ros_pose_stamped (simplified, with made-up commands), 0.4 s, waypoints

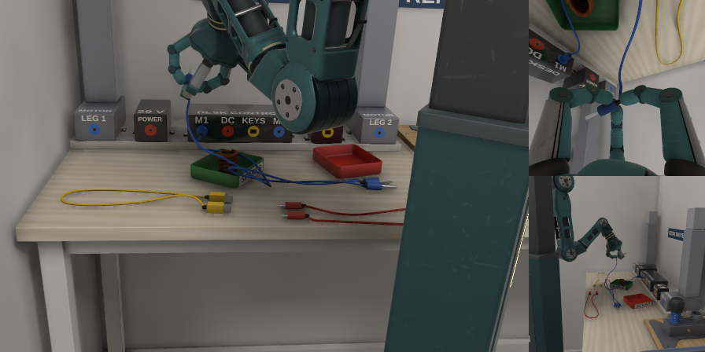R 420 -144 951, 59 4 -81, 34 89 29, 14, tips 0 -15 136, 12 7 135, -14 8 136. Base. Camera -191 631 1189, 46 -81 -38, -86 -51 4
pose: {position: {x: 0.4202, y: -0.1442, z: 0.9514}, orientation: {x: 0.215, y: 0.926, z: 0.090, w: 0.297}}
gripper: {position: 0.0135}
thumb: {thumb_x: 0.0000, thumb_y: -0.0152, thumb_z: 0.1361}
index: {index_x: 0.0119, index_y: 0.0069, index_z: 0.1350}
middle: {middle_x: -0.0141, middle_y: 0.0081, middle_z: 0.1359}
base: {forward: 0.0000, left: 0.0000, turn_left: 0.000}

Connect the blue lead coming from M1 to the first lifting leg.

pose: {position: {x: 0.4189, y: -0.1440, z: 0.9520}, orientation: {x: 0.214, y: 0.926, z: 0.090, w: 0.297}}
gripper: {position: 0.0000}
thumb: {thumb_x: 0.0000, thumb_y: -0.0101, thumb_z: 0.1333}
index: {index_x: 0.0067, index_y: 0.0038, index_z: 0.1315}
middle: {middle_x: -0.0061, middle_y: 0.0031, middle_z: 0.1309}
base: {forward: 0.0607, left: 0.0007, turn_left: 0.025}
